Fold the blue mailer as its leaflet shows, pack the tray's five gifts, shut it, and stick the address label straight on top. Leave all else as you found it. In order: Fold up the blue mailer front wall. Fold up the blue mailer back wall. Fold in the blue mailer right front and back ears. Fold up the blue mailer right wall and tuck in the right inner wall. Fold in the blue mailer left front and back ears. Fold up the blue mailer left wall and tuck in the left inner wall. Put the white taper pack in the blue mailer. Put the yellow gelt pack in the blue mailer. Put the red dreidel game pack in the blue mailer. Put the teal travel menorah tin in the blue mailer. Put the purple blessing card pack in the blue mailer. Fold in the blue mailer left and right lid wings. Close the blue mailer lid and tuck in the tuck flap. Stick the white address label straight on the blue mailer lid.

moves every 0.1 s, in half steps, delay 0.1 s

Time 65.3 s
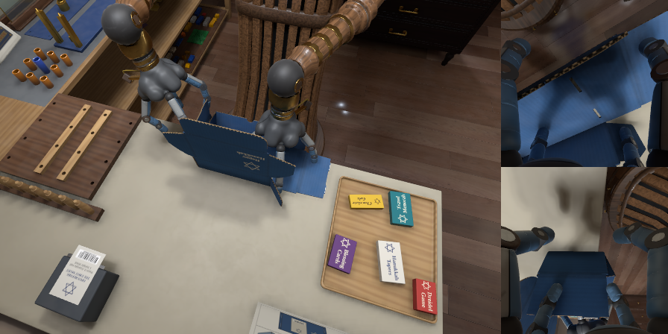C561 R448662381530595488586479547125t500427679i571500679m500571679r427500678e437597494 L517684357500599484600500498196t500611678i610500679m501390678r391501679e586601444

R533494473504498497500t500501500i501500500m499500500r493501499 Lm501507503
R537504474500500496500r495501500
R540514476498500495500t500503500i497500500m497500500r502502502 Lm501508503
R542518477497500494500t500505500i495500500r507502503
R540520481t500507500i493500500m495500500r510501503 Lt500491503r500499500
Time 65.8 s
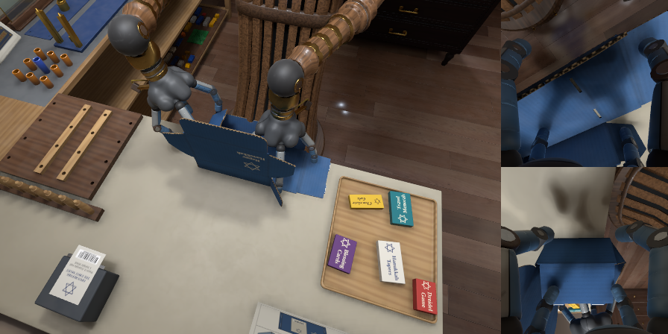C561 R457662374534593490584475548131t500428679i573500679m505578679r424499677e442600485 L517684357500599484600500498196t500611678i610500679m500389678r390501679e586601444

R535522482499502497500t500505500i495500500m495500500
R532524483t500503499i493500499m495490499r506502500
R527526488t500514498i479500497m498474498r519502498 Lt500490503m502509503
R520524493503500504500t500517497i475500495m500471496r522502496 Lt500490504
R512524495506500515500t500524495i468500492m500466493r532501492 Lm502509504
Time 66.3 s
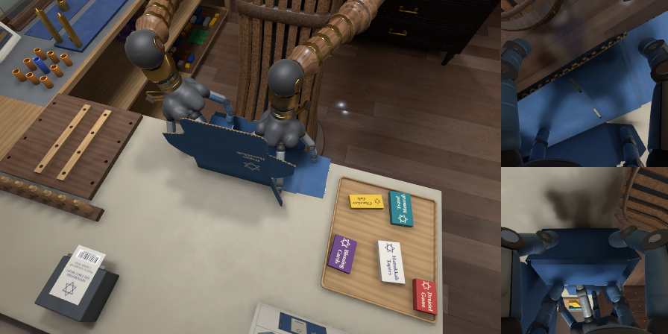C561 R465668370536593488584473548105t500440678i557500677m500564678r439499678e444600482 L517684357500599484600500498196t500610678i610500679m500389678r390500679e586601444

R507526499509500525500t500522494i473500491m500471492r532500491 Lr500499501
R504528502511500534500t500518496i476501493m500475494r529499492 Lm502510504
R500536500512502536500t500515495i475504491m501475493r528498492
R495546502513502534500i479505492m502476494r526497493 Lr500499500
R489558503513500534500t500519493i475506490m501471493r530497492
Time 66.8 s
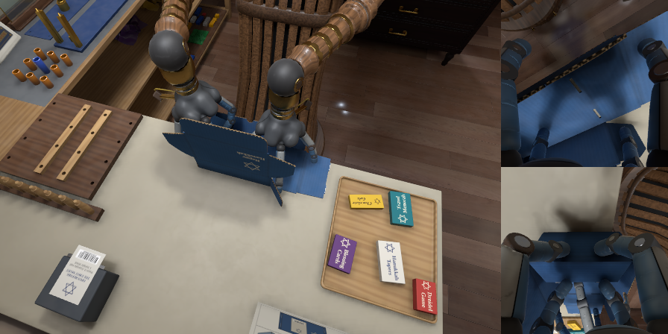C561 R467669370517598494588488546072t500457676i539493674m499549673r454503673e447601477 L517684357500599484600499497196t500610679i610500679m499389679r390500680e585600444

R480572507511500531500t500518494i476507490m501473494r529497493 Lm503511504
R498504495501500498500t500517494i478507491m501475496r527497495 L498504495500500500500r500499499
R498504495501500498500 Lm504512504
R507512492502498508500t500516494i480506491m502485497r517496496 Lt500494501r499500499
Rt500512497i481505493m501490499r512497498 Lt500496501m502508502
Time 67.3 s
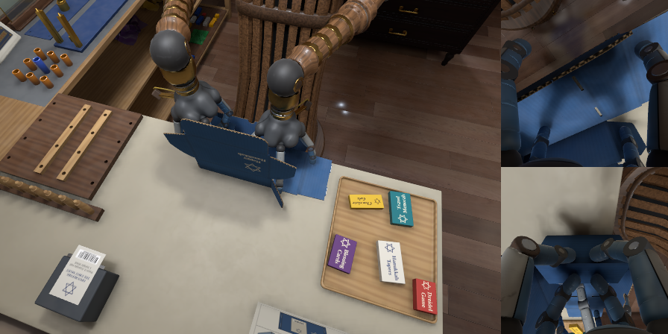C561 R466668369515599495588489545040t500468672i529495672m499528669r475503668e448602476 L516683356500599484600500498194t500606681i609500679m501393680r392502679e586601444

Rm501490499 Lt500497500r498497499
R507512499501498503500t500509497i485504494m502492499r507497499 Lt500498500m501506501r497497499
R505510498497498494500t500503498i495502497m501499499r499499500 L499512502501500494500t500499500m501505501r497496499
R502506496493498483500t500502499i499500499m501501500r496500501 L499516502502500488500m501504501
R502504496492498477500t500501498i500500499m501503500r495500501 L498520504502502488500t500501500m501503501r497495499
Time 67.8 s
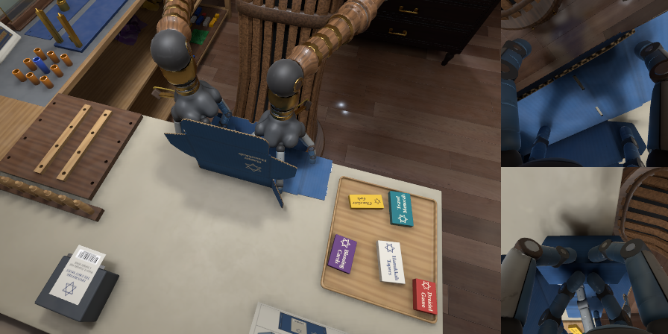C561 R466667369516598494588488546033t500470674i527495673m497522668r484503666e448601476 L516683356500599484600499498192t500605680i609500679m501394679r391502679e585601444

R500500496491498475500t500502499 L499522502501502485500t500504499
R500496496491498475500t500501499i500501499r497500501 L498520499501504485500t500504499m501502502
R501494494491498475500t500499500i502501500m501504502r495500502 L497522496501508485500m501502502r497494499
R501496494493498483500 L497520496501510485500m502502502
Ri502502500m501504501r496500501 L496520498501508485500m504501501r497493499
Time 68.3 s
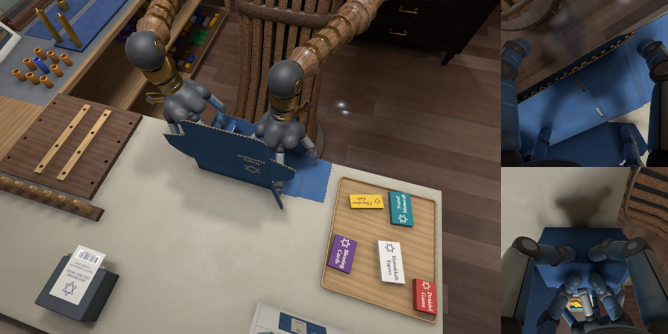C561 R466666368537592488583473548038t500467674i528494672m498525668r478503668e446601480 L516683355500599484600500495196t500609679i609500679m497392679r391502679e585601444

Rt500502498i501501500m501504501r499500500 L497522501502506492500
L501524503502504501500m506502501
Rt500503498 L503522504503504506500m506501501r497492499
L505520503504506514500m506500500r497491499
Rt500503499 L504518502504504514500m505499500
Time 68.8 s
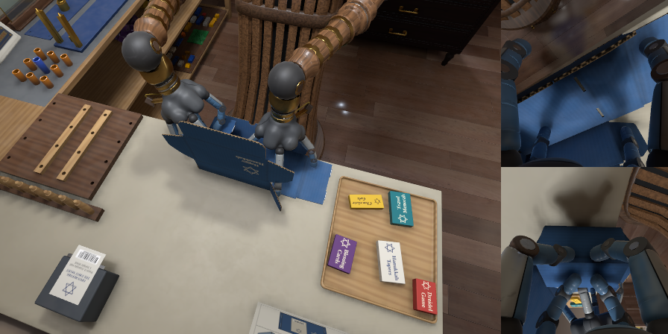C561 R465666368539591488583472548042t500467673i530495672m499529669r476503668e446601480 L516683355498599484600501494196t500612678i609500679m501392680r390502679e585601444

Rt500504499 L504518500504500514500r498491499
Rm500501501 L504520497504498514500t500496501m501499499
Rm500500501 L502520496502496513500m499499499r498493499
L501520498503498511500t500495502
Rt500505498 L500522500502500508500m497500500r497496499
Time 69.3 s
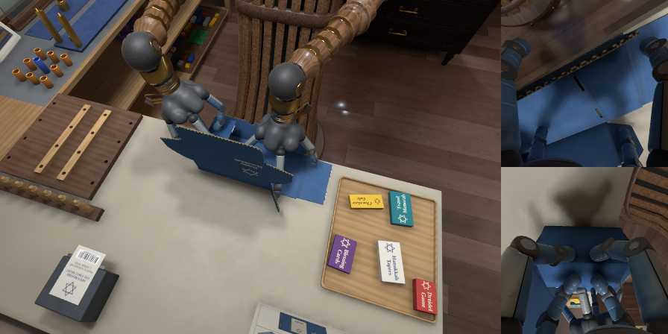C561 R465666368539591487583472548042t500467673i530495672m499529669r476503668e446601480 L516683354499599484600501498196t500612677i610500678m504390679r391497679e584601443

L499526502503500504500t500495503m497500501
Rm500499500 L499532502503500499500t500494503m496501501r497497499
Rt500506497 L499532502501500498500i499500501m496502501
Lm496506502r496497498
Rm500500499 Lt500493502
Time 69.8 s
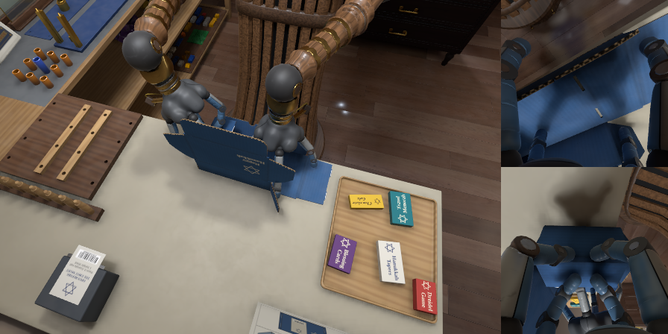C561 R466666368538592487583472548042t500467674i530495672m499528669r476503668e446601480 L516684354500599484600499497196t500612678i610500679m501386677r391499679e583601442

Rt500507497 Lt500492503m497508503
Rt500504497i502500500m500502499r498500500 Lt500492502m498509503r500498499
Rt500502498i503500501m500504501r497500501 L502526501t500491503i491500503m499513505r508499503
R504502502500500500500t500503498i502500500m500503501r498500501 L502524501i490500503m500514505r510500503
R501502503t500494501i512501502m500513505r485499505 L503522499
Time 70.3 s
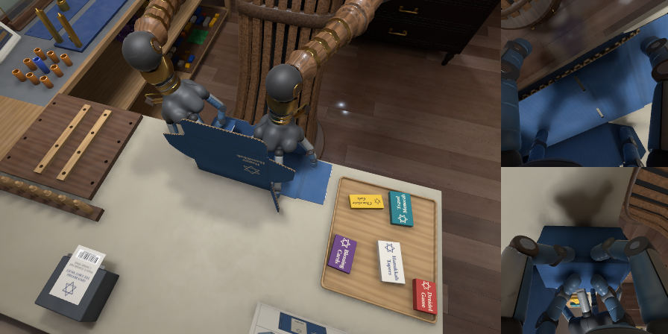C561 R466666368538592487583472548043t500467673i532495673m498529668r475503668e446601480 L516684354500599485600500497196t500613677i607501680m500386677r393500680e583601442

R501502503502502501500t500493503i510502504m501515508r483498508 L503522499
R498500504t500483505i516503505m501526510r471497510 L501522498
R498500504499502502500t500482505i515503504m502529508r469497508 L502522496t500489504
R499502502i513503502m502527504r471497505
Rm502520502r487499502 L502522496
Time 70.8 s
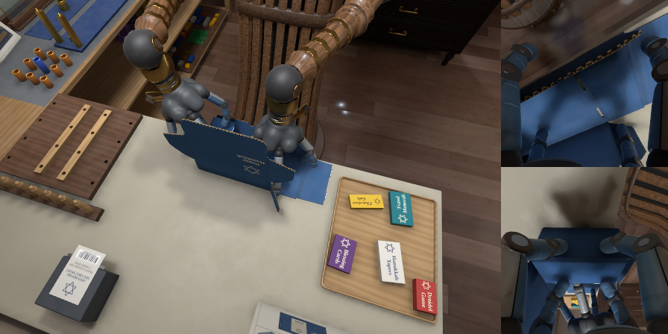C561 R465666369537592487584473547089t500449678i549498678m500558679r443500679e445600481 L515684354500599485600500497196t500614677i602501681m501387677r399500682e583601442

Rr503500500 Li498499500r501500500
Rm501504501r510501499 L502524496
Rt500499500m499489499r511501498
Rm499484498r508501498 L502526496
Rm499485498r506500499
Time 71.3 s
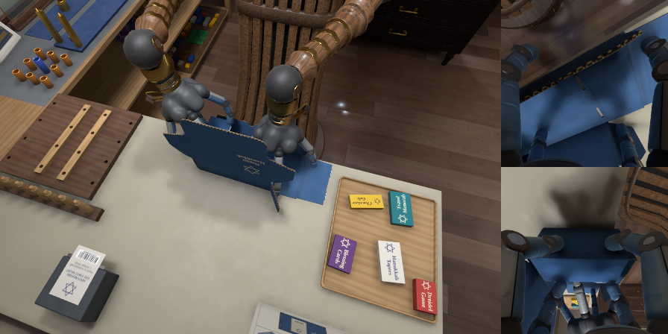C561 R465666369537592487584473547103t500445678i555500678m501567680r443500679e445600482 L515684353500599485600500497196t500614677i600500681m502387677r401500682e582601442

Ri501500501
Ri500500501m500498499r501500500
Rt500504499i495500499m500495499r503500499
Rt500506499i492500498m500494499r505500499
Rt500504499m500495499 L502526496503500499500
Rt500502500i497500500m500498500r502500500 L501526494507500499500
